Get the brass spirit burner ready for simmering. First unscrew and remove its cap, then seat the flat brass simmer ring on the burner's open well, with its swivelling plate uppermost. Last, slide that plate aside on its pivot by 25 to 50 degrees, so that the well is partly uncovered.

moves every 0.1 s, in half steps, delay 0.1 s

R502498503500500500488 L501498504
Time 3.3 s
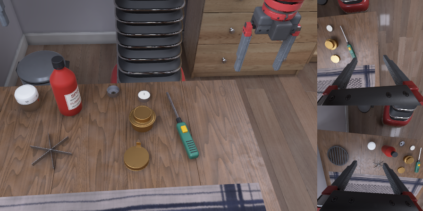C550 R412600385500600500600500510080e414536434 L563617376500600500600500510080e567547426

R508500501500506500500 L501500504500494500500
R522504499500516500500e513510491 L499504508503486500500
R548516495498534501500e528532488 L495514513506472501500
R577526492498554501500e544540483 L488524518511456502500e493504493
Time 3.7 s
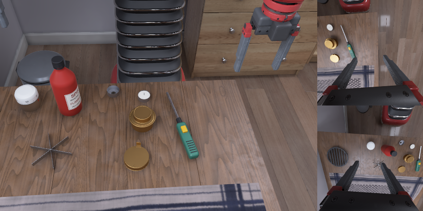C550 R414601384500600500600500505068e415536433 L563617377500600501599500514080e567547426

R602538489500570500500 L482534523515442504500e486508480
R616542487500580500500 L477538526517432507500e491510480
R622544485500586500500 L472544530520428511500e495524479
R624544485500588500500 L466544529519428513500
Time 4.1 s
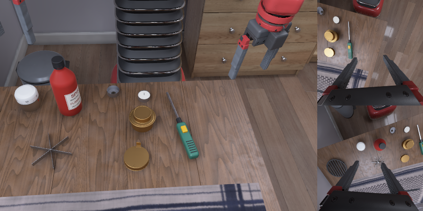C550 R431607382500600500594500465068e423543431 L560623380495600509588500547080e566548424

R623546487499588498500 L464546528520430515500
R623546487499588498500 L459548524519430521500
R621548488499588498500 L453550521519432523500
R618548490500588500500 L446552516518434529500
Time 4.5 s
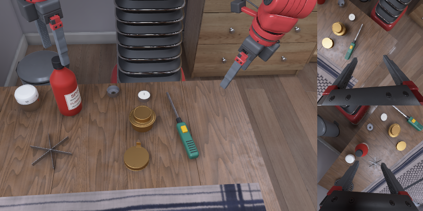C550 R452616379500600500564500423068e437548427 L554632384480597516561500579080e567552422

R613552491498588501500 L436556516518436536500
R609558491498588501500 L430558508514438541500
R604566495498588501500e579524481 L421562507514442547500
R599572498497588500500 L417562500510446552500
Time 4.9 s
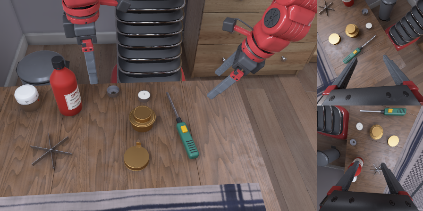C550 R471625377499600501517501402068e451552423 L543642386455588513528500596080e571557422

R593576500497588500500 L411566499505450555500
R587584505497588500500 L411566495502450558500
R580588509497586500500 L415564494498450556500
R574592511497584500500 L418560492494452553500
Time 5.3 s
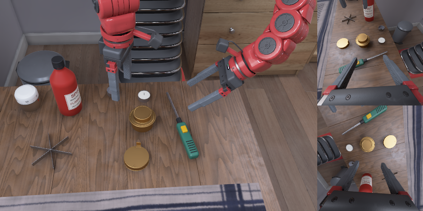C550 R487639377500600501466500406068e464557420 L528653385427569499498499600080e576572424

R560580512499570498500 L432550494492458545500
R542562512500554500500e538554495 L450536496491468533500e507596541
R525536507497532500500 L470520496492480520500e505568531
R511516505497516500500
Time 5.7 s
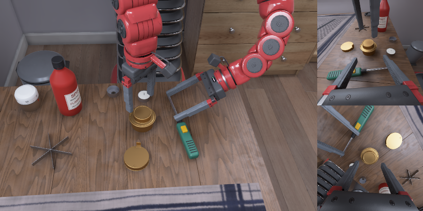C550 R498653379500600501431501428068e475566419 L517663384415547478474499597080e578592432

hold
hold
R500500503500500500500 L498498501498500501500
R500498503
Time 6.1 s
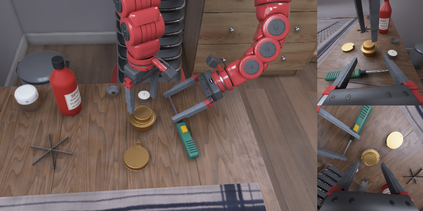C550 R498654379500600500429500429068e475566419 L516663384415546476473500596080e578593433

hold
R498498501 L492500503
R498502501 L484504499
R500510503 L467512494
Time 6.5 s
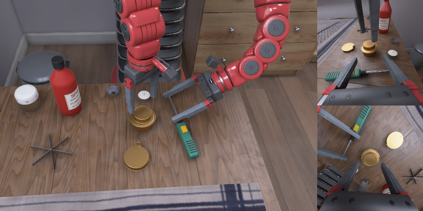C550 R498654378500600500429500429068e475566419 L516663384414545476473500596080e578594433

R500520503 L449522487
R498528501 L436530482
R498536501 L432532480498500501500
R498536501 L435532485
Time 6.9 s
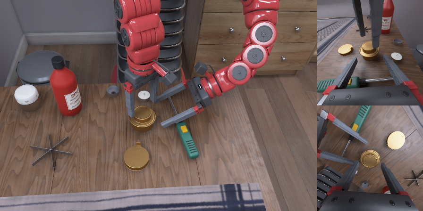C550 R498658378500600500429500429068e476569419 L507667381414545476473500596080e572599433

R498534501 L448526485
R500524500 L461518493500500500500
R500516500 L473510497
R500508500
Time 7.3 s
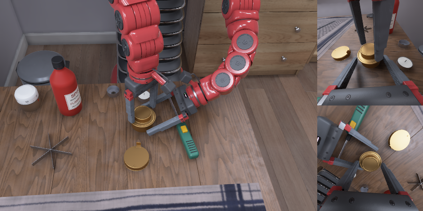C550 R498664378500600501429500429068e477573418 L499672378414545477474499596080e562610435

L493498500
hold
R500498503500500500460 L497496507500500500460
R500498503500500500460 L499496506500500500460
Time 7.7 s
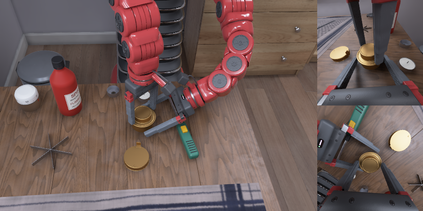C550 R498665378500600500429500429068e477574418 L497673378414545476473500596080e559613435

R500498503500500500460 L499494506500500500460
R500496503499500498460 L501494504500500500460
R500496503499500498490 L499494506500500500490
R500496503500500500490 L499494506500500500490
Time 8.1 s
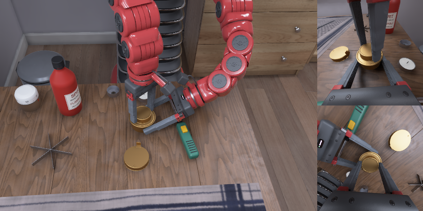C550 R498665378500600500429500429051e477574418 L497673378414545477474500596063e558613435

R501496504500500500490 L499494506500500500490
hold
hold
hold
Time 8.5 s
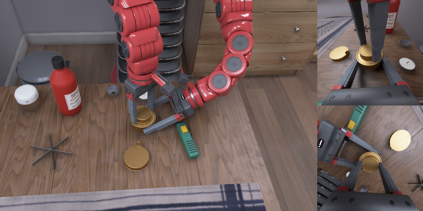C550 R498665378500600500429500429051e477574418 L497673378414545477474500596063e558613435

hold
R500496503500474500500
R500496503500448500500
R501496504500412500500 L500494507500500500500
R501496504500390500500
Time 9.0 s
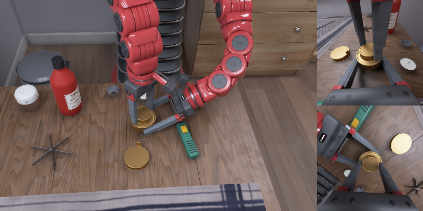C550 R498665378500600500441500419052e477574418 L498673377414545475473500596063e558613435

R502496503502376499500
R503498505502370499500
R503498508502368499500
R502498506500370500500
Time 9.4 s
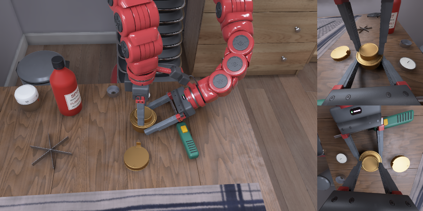C550 R498665378500600500507500400050e477575418 L498673377414545476473500596063e559613436

R502498506500372500500
R503498508502372499500
R503498508502372499500
R503498508502370499500 Le501492494
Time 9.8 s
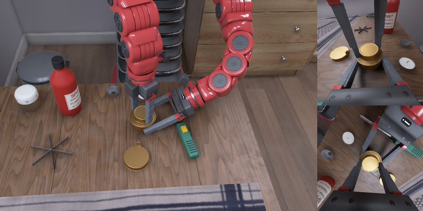C550 R498665377500600500573500432050e477575419 L498673378414545476474501597063e559614436

R503498508502370499500
R501498509502370499500
R501498509500372500500
R500498510500372500500
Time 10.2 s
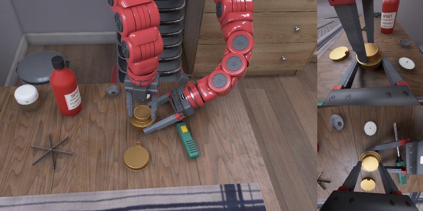C550 R498665377500600500600500500050e477576419 L497673378414545477474501597063e559614436

R499498508501372502500
R499498508503372500500
R499498508503372500500
R497498507503372500500
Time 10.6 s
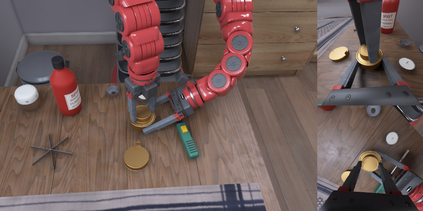C550 R498665378500600499573500568050e477575419 L497673378414545477474500597063e559614436

R497498507500372500500
R496498505500372500500
R495498506500372500500
R495498503500372500500
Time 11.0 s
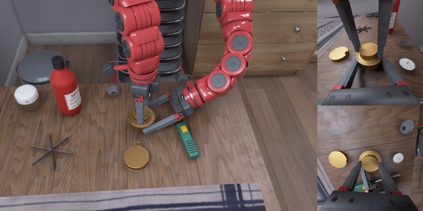C550 R499665378500600500508500600050e477575419 L497673378414545477474500596063e558613435

R495498503500372500500
R495498503500372500500
R496498501498372501500
R496498501498372501500
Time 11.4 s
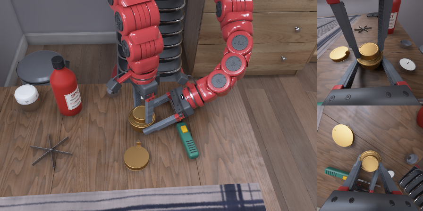C550 R498665378501600500438500578050e476575419 L497673378414545476473500596063e558613435

R496498501498372501500
R496498501498374501500
R497498500498388501500
R497498500500408500511
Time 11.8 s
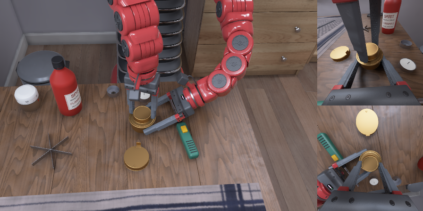C550 R498665378501600500401501516050e476575419 L497673377414545476473499596063e559613435

R497498500500442500500
R498498501498470501500
hold
R500496503498500501500
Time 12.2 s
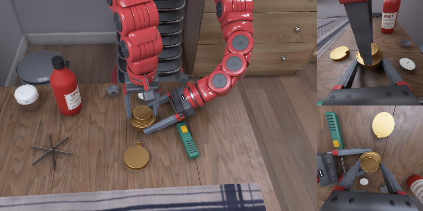C550 R498665378500600500401500483061e476576419 L497673378414545476473500596063e559613435

R500498503500524500500
R500498503500550500500 L499496506
R500498503500582500500
R500496503500602500500
